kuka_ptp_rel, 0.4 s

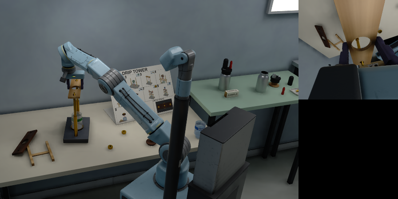R joints -14 52 -31 42 -13 110 2, 716 41 282, 0 -1 -100, -70 -72 1, 57. Torso joints 417. Base. Camera -628 1089 1159, 54 -69 -49, -76 -64 6

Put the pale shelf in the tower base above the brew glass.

PTP_REL {A1 -0.39, A2 -0.15, A3 0.07, A4 1.86, A5 1.01, A6 -2.24, A7 0.83}
GRIP(47.1)
